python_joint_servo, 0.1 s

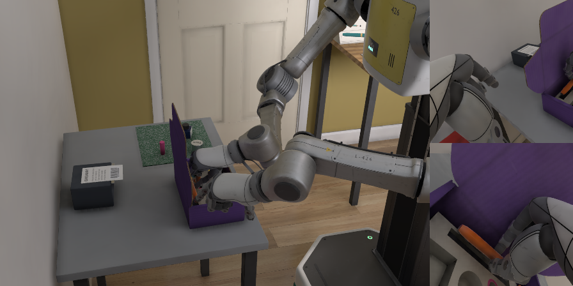R joints 45 4 -71 72 -20 -86 78, 678 57 60, 38 -32 -87, 92 1 40, 2, tips 16 37 134, 18 63 135, 7 47 71, -11 46 62. L joints 28 67 -31 105 86 -40 8, 652 327 185, 3 -42 -91, -89 40 -21, 74, tips 9 10 133, 16 -112 134, 7 -47 80, -11 -43 72. Torso joints 757. Base. Camera 870 1214 898, -18 -84 -52, -98 22 0
right.servo_j([0.785, 0.067, -1.243, 1.249, -0.346, -1.493, 1.355])
right.gripper.move(0.002)
right.move_thumb(0.016, 0.037, 0.134)
right.move_index(0.018, 0.063, 0.135)
right.move_middle(0.007, 0.047, 0.071)
right.move_ring(-0.011, 0.046, 0.062)
left.servo_j([0.486, 1.167, -0.542, 1.829, 1.503, -0.704, 0.141])
left.gripper.move(0.074)
left.move_thumb(0.009, 0.010, 0.133)
left.move_index(0.016, -0.112, 0.134)
left.move_middle(0.007, -0.047, 0.080)
left.move_ring(-0.011, -0.043, 0.072)
torso.move(0.757)
base.move(0.000, 0.000, 0.000)

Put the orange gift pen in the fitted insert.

right.servo_j([0.784, 0.065, -1.245, 1.237, -0.348, -1.485, 1.360])
right.gripper.move(0.000)
right.move_thumb(0.018, 0.043, 0.133)
right.move_index(0.018, 0.057, 0.134)
right.move_ring(-0.011, 0.046, 0.063)
left.gripper.move(0.073)
left.move_index(0.016, -0.113, 0.135)
left.move_ring(-0.010, -0.042, 0.072)
